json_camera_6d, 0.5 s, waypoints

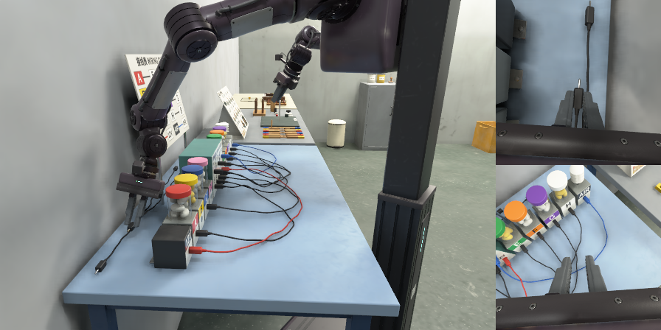R 119 -279 1411, -41 70 59, 63 -25 74, 20. L -304 149 884, -22 97 -7, -98 -22 1, 13. Base. Camera 462, 0 -95 -31
{"right": {"position": [0.119, -0.279, 1.411], "rotation": [-0.660, -0.671, 0.339, 0.630, -0.247, 0.737], "gripper": 0.020}, "left": {"position": [-0.304, 0.149, 0.884], "rotation": [0.003, -0.073, -0.997, -0.976, -0.217, 0.013], "gripper": 0.013}, "base": [0.000, 0.000, 0.000]}

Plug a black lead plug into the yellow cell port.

{"right": {"position": [0.120, -0.279, 1.411], "rotation": [-0.659, -0.671, 0.339, 0.630, -0.247, 0.737], "gripper": 0.020}, "left": {"position": [-0.306, 0.102, 0.842], "rotation": [-0.168, -0.099, -0.981, -0.957, -0.224, 0.186], "gripper": 0.000}, "base": [0.000, 0.000, 0.000]}
